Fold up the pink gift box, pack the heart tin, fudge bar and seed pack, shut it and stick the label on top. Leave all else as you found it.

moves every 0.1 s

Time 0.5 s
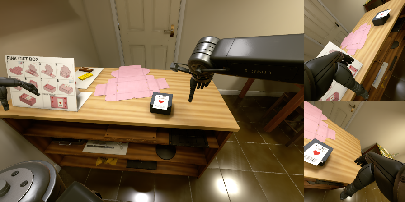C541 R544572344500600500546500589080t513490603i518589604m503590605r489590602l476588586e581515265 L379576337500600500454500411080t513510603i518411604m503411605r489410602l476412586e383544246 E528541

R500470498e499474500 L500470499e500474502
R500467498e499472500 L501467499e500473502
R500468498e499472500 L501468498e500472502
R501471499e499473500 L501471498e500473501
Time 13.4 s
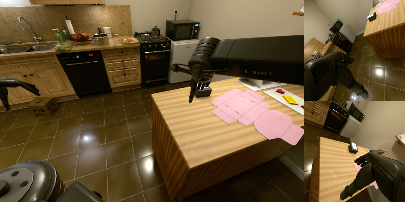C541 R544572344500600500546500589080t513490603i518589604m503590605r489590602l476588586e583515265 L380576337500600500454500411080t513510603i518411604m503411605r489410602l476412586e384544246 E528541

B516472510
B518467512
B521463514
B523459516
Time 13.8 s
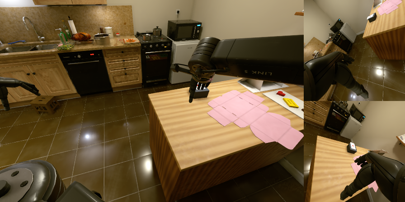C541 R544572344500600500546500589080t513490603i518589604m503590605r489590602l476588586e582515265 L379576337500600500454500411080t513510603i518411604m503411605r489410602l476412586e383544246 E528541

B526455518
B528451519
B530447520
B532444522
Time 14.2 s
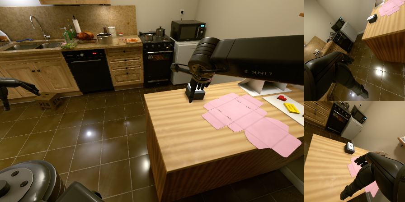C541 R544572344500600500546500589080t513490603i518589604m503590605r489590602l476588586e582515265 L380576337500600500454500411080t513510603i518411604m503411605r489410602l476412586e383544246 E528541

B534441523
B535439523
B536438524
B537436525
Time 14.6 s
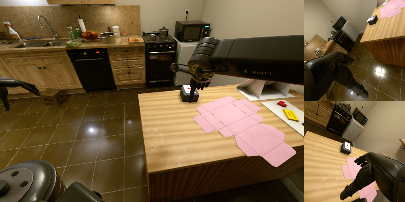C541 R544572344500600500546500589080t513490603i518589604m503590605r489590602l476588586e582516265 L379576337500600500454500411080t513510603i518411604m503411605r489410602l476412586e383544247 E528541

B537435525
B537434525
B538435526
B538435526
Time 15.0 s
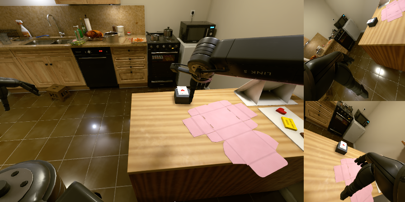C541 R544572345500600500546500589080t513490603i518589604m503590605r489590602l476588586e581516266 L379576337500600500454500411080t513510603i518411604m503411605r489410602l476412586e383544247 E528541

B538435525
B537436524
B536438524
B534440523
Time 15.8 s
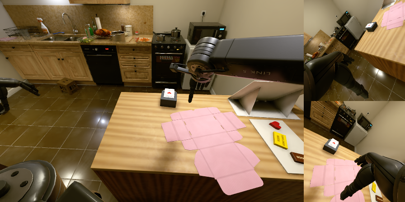C541 R543572344500600500546500589080t513490603i518589604m503590605r489590602l476588586e581515265 L379576337500600500454500411080t513510603i518411604m503411605r489410602l476412586e382545246 E528541

B525456517
B523460516
B521464514
B518469512
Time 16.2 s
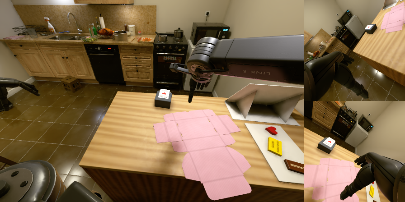C541 R543572344500600500546500589080t513490603i518589604m503590605r489590602l476588586e581515266 L379576337500600500454500411080t513510603i518411604m503411605r489410602l476412586e382545247 E528541

B514474510
B511479508
B509484506
B506490504
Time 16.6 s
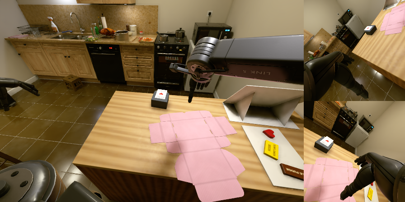C541 R543572344500600500546500589080t513490603i518589604m503590605r489590602l476588586e581515265 L379576337500600500454500411080t513510603i518411604m503411605r489410602l476412586e382545246 E528541

B503495502
hold
hold
hold
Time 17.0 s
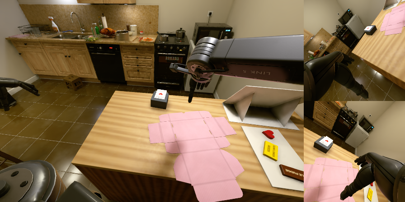C541 R543572344500600500546500589080t513490603i518589604m503590605r489590602l476588586e581515265 L379576337500600500454500411080t513510603i518411604m503411605r489410602l476412586e383545246 E528541

hold
hold
hold
hold
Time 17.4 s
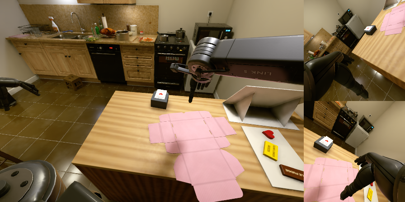C541 R544572344500600500546500589080t513490603i518589604m503590605r489590602l476588586e581515265 L379576337500600500454500411080t513510603i518411604m503411605r489410602l476412586e383544246 E528541

hold
E496503
E476516
E445537
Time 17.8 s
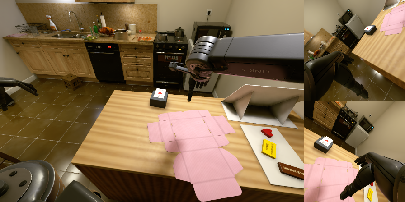C542 R541572345500600500544500590080t513490603i518589604m503590605r489590602l476588586e581515267 L377576334500600500456500410080t513510603i518411604m503411605r489410602l476412586e383544244 E526541

E414558
E397569
E402566
E428548
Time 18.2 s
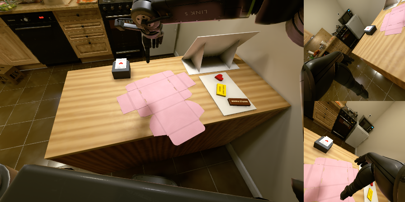C557 R494566355500600500508500600080t513490603i518589604m503590605r489590602l476588586e560510297 L346570283500600500492500400080t513510603i518411604m503411605r489410602l476412586e385539201 E504556

hold
hold
hold
hold
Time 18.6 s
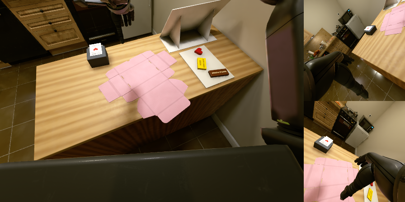C562 R477565354500600500494500600080t513490603i518589604m503590605r489590602l476588586e550508305 L340568263500600500506500400080t513510603i518411604m503411605r489410602l476412586e390537187 E496561

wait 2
Lt503500500i500497499m500497500r500498499l500499499
Lt520488500i501491496m500485496r498485493l497494496
Lt519480501i502493497m500483494r497484493l496496497
Lt515466500i502493497m500483493r497484492l496496497
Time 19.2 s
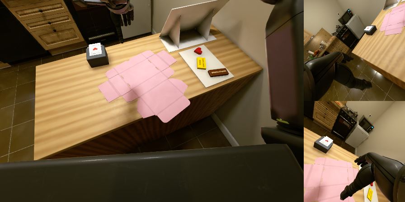C562 R477565354500600500494500600080t513490603i518589604m503590605r489590602l476588586e550508305 L340568263500600500506500400080t530496604i519404601m503396601r487395596l473409583e390537187 E496561

Lt507462495i502493496m500484491r498485489l496496496
Lt504460488i501493496m500487492r499486488l497493494
Lt501463481i501493495m501490494r499489490l497492492
Lt498468478i501492495m501494496l497492492
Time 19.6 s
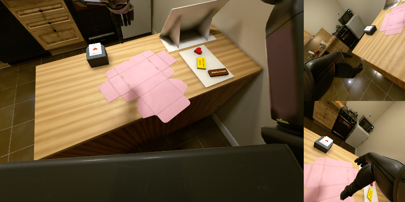C562 R477565354500600500494500600080t513490603i518589604m503590605r489590602l476588586e550508305 L340568263500600500506500400048t536448591i521396596m504379592r485379583l469401576e390537187 E496561

Lt497477479i501492494m500495497l498494494
Lt498487484i501491492m500495496
Lt504493487i501493493m500496497
Lt508496490i501492492m500496497
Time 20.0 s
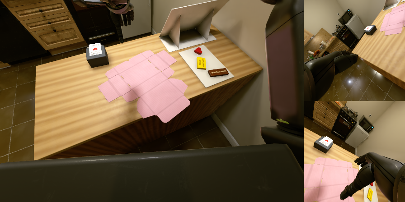C562 R477565354500600500494500600080t513490603i518589604m503590605r489590602l476588586e550508305 L340568263500600500506500400037t538429570i522386588m504374588r485378582l468396571e390537187 E496561

Lt507497493i501493493m500497498l500500499
Lt504499496
hold
Ll499498497
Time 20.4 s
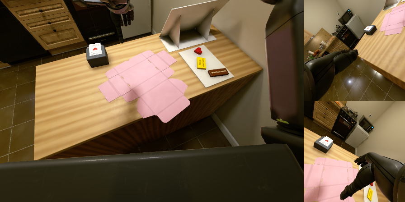C562 R477565354500600500494500600080t513490603i518589604m503590605r489590602l476588586e550508305 L340568263500600500506500400039t543427564i523380582m504371586r485378582l468398573e390537187 E496561

L502498498
L503498498
Lt500499499
hold
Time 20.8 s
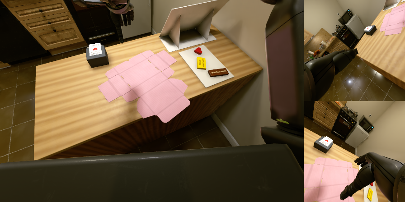C562 R477565354500600500494500600080t513490603i518589604m503590605r489590602l476588586e550508305 L340568262500600500506500400039t543427563i523380582m504371586r485378582l468397572e390537187 E496561

Lt501499498
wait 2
L501499500
L501499506500502501500
L501501518499505503500
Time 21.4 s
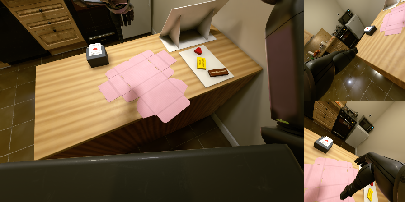C562 R477565354500600500494500600080t513490603i518589604m503590605r489590602l476588586e550508306 L340568264500600500505500400038t544426562i523380582m504371586r485378582l467397572e390537187 E496561

L502503534498508505500
L504506551497512506500
L509511567497515507500e474500547
L516518582498519508500t499500500e472503559
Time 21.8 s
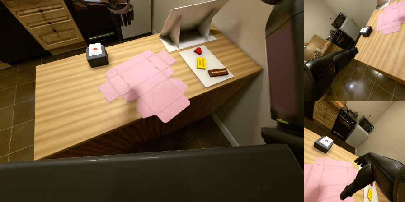C562 R477565354500600500494500600080t513490603i518589604m503590605r489590602l476588586e550508306 L341571283492600496490496401038t544426562i523380582m504371586r485378582l467396572e383537198 E496561

L527527593499522508500e474508567
L540537600500525507500e477517576
L554547603501526505500
L569556602502527502500t501500501
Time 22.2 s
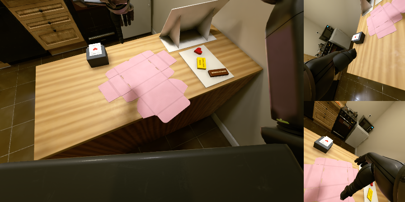C562 R477565354500600500494500600080t513490603i518589604m503590605r489590602l476588586e550508305 L355585318485599499462493408038t543426562i523380582m504371586r485378582l467396571e374542223 E496561

L584565597504526499500e502546584
L597570587505525496500e512556578
L607573574506523493500e522563571
L612572559506521491500e531565562
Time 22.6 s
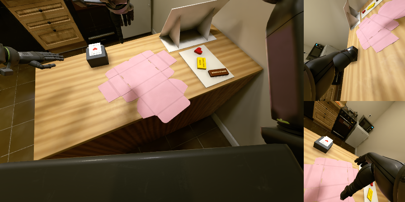C562 R477565353500600500494500600080t513490603i518589604m503590605r489590602l476588586e550507305 L389609348491599507436499423038t544426563i523380582m504371586r485378582l467396571e377559251 E496561

L613568545506518489500t501500500e537563550
L610561531505514488500e542562540
L603553520505511487500t499500500e543557530
L591543512504509488500e542550522
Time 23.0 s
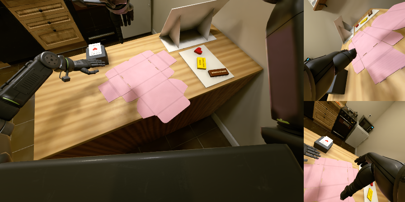C562 R477565353500600500494500600080t513490603i518589604m503590605r489590602l476588586e550507305 L426631359507599512425513436038t545426563i523380582m504371586r485378582l467396571e390580267 E496561

L576534506503507489500e538541515
L559525502502505492500e531531510
L541516499502503494500e522521505
L523508499t501500500
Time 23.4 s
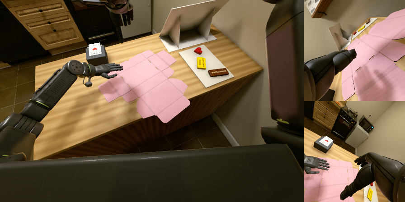C562 R477565353500600500494500600080t513490603i518589604m503590605r489590602l476588586e550507305 L446639360517598513423522441038t544426563i523380582m504371586r485378582l467396571e401592271 E496561

L511503498
hold
Lt500500499
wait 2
Rt518511500i501509496m500513497r498514494l497507495
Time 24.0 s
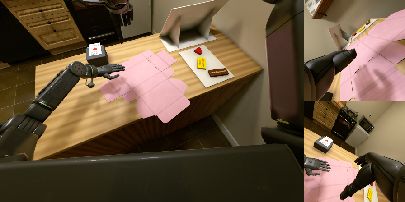C562 R477565353500600500494500600080t513490603i518589604m503590605r489590602l476588586e550507305 L447640360518597514423523441038t544426562i523380582m504371586r485378582l467396571e402593271 E496561

Rt520519501i502507497m500517495r498516493l496505497 Lt500500501
Rt517532501i502507497m500517494r497516492l496504497
Rt508538495i502507496m500516491r498515490l496504496
Rt504540489m500514491r498514489
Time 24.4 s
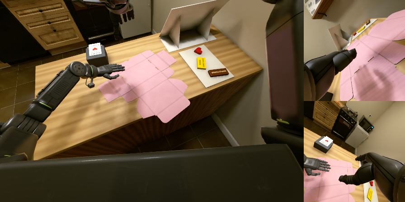C562 R477565353500600500494500600070t533521605i520597601m503610599r487610593l472592583e550507305 L447640360518597514423523441038t544426563i523380582m504371586r485378582l467396571e402593271 E496561

Rt501538482i501507496m500511493r499512489l498505496 Lt500500499
Rt498533478i501507496m501507496l499505496
Rt497524478i501507496m501505497l499504496
Rt498514483i501506496m500505497l498504496
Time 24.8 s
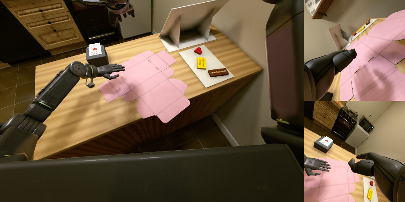C562 R477565353500600500494500600036t536565581i521604597m504622591r485621582l471597579e550507305 L447640360518597514423523441038t544426562i523380582m504371586r485378582l467396571e402593271 E496561

Rt505507486i500506495m500505496l498504496
Rt508504489i500506495m500505496l498504496
Rt507503492i500506495l499504495
Ri501506495l499504495
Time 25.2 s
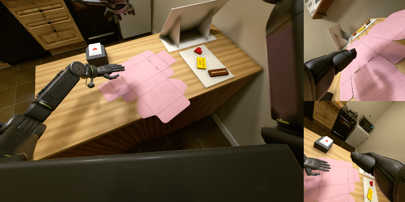C562 R477565353500600500494500600034t542572565i521609593m504629586r485622582l469601575e550507305 L447640360518597514423523441038t544426562i523380582m504371586r485378582l467396571e402593271 E496561

Ri501506495
Ri501505495l499504496
R502499498i501505494 Lt500500501
R503499498i500505494l499501498
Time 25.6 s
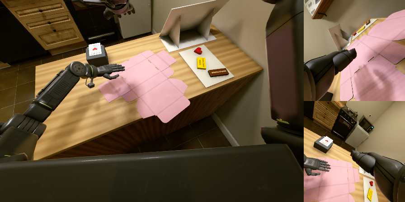C562 R477565353500600500494500600036t543573564i522615588m504629586r485622582l468604571e550507305 L447640360518597514423523441038t544426562i523380582m504371586r485378582l467396571e402593271 E496561

Ri500505494l500499501
Ri500505494
Rt501501499i501505494
Ri501505494 Lt500500499
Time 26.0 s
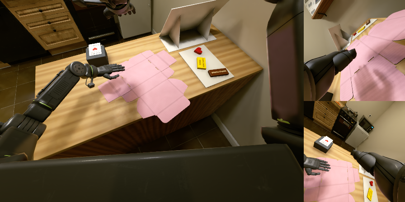C562 R477565353500600500494500600038t543573564i522618584m504629586r485622582l468603571e550507305 L447640360518597514423523441038t544426563i523380582m504371586r485378582l467396571e402593271 E496561

Rt501501499
R501499498t500500499
R502501497498501502500t500500499
R502505495494503504500
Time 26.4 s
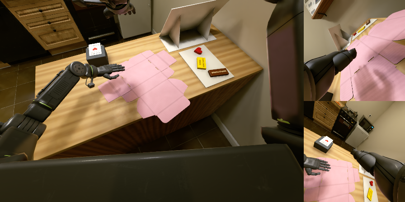C562 R477565353500600499494501600038t544574562i523621581m504629586r485622582l468603571e550507305 L447640360518597514423523441038t545426562i523380582m504371586r485378582l467396571e402593271 E496561

R503510492489505508500e507507505
R504515488484507511500e510509506
R504518484479510514500e515511506
R503519481474513518500e517516508 L501499499
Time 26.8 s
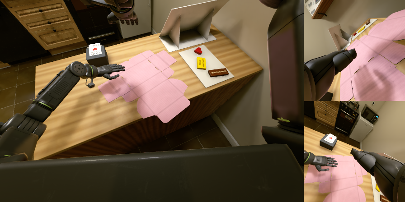C562 R477570349487598483501518598039t544574562i523621581m504629586r485622582l468603571e554510306 L447640360518597514423523441038t544426562i523380582m504371586r485378582l467396571e402594271 E496561

R502518479470516521500t499500500e521519509 Lt500500501
R501515477465520524500t500499500e524522510
R500512477460524526500e529526509 Lt499500500
R500506479456528528500t500500501e530528508
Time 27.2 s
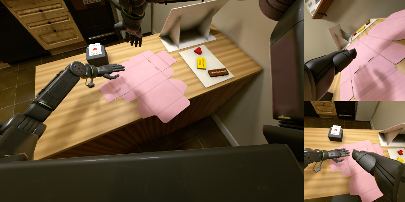C562 R476575340455576454512557582039t544573562i523621581m504629586r485622582l468603572e562517309 L447640360518597514423523441038t544426563i523380582m504371586r485378582l467396571e402593271 E496561

R500499484452532530500t500500501e533532507 L501499499
R502492492448535531500e536534504
R506486502444539532500e538538502
R513483515441542532500e540539498 Lt501500500
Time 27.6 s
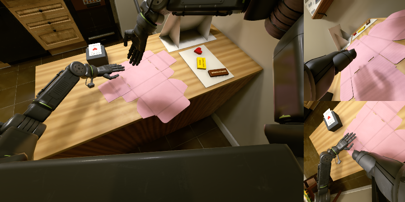C562 R475572337415520451506596528039t544574563i523621581m504629586r485622582l468603572e574527311 L447640360518597514423523441038t543426562i523380582m504371586r485378582l467396571e402593271 E496561

R523483530437545531500t501500500e542542494
R535488544434547531500e542542490
R549497555431548530500t500500499e543542485
R564510563429549530500t499500500e543539481
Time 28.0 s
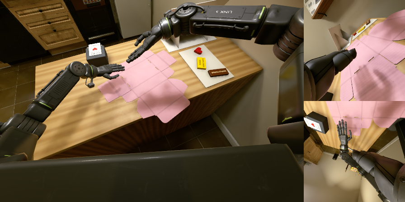C562 R484565352406468512466585459039t545574563i523621581m504629586r485622582l468603572e589541307 L447640360518597514423523441038t544426562i523380582m504371586r485378582l467396571e402593271 E496561

R579525565427549530500e542538476
R592543563428550530500e540536472 Le501502502
R604561560433552527500e535532472
R616581557441557517500t501500500e529525473
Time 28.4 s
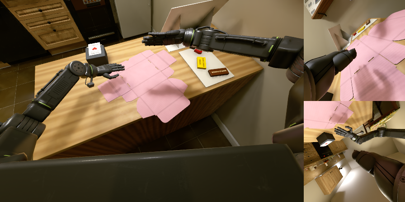C562 R515578377448486584415517450039t544574563i523621581m504629586r486622582l468603572e603552298 L447639360518597514423523441038t544426562i523380582m504371586r485378582l467396571e402593271 E496561

R628602550449559500500e520520479
R634615532452554483500e512516486
R632619504451544472500e506514490
R622611473447532472500t499500500
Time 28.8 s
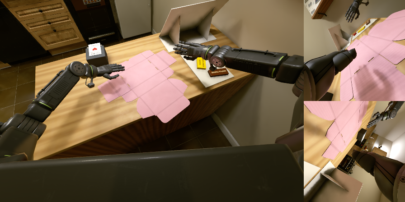C562 R562618391512542590401514506039t545574563i523621581m504629586r485622582l468603572e609558292 L447640360518597514423523441038t544426562i523380582m504371586r485378582l467396571e402593271 E496561

R603595448445521478500
R580575431445511488500e501509496
R557555424449505498500e500507498
R538536425454500507500t501500500e499506499
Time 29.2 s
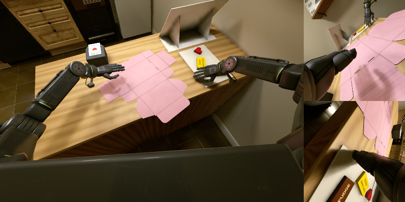C562 R594649369537582544408538506039t544574563i522622580m504629586r486622582l468603572e610562290 L447640360518597514423523441038t545426562i523380582m504371586r485378582l467396571e402593271 E496561

R522521432461497515500e499509497
R512512439468495519500i507502497m508498502e498508500
R505503451475494521500i511502495m514497504e497509500
R500494462482494522500i511503493m514494506e497506501
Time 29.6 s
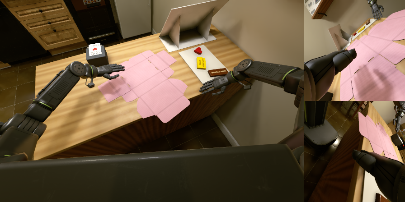C562 R599654346515599508402515491041t545574563i525624577m505631583r486622582l468603572e612564288 L447640361518597514423523441038t544426562i523380582m504371586r485378582l467396571e402593271 E496561

R496487472488495522500i501500500m509493507e497505502
R495484479493496521500i495499502m497498503e498505501
R496484485496497518500t499500499i493498503m493501499e498505501
R497487489498498514500t499500500i496497504m492503498e499506501
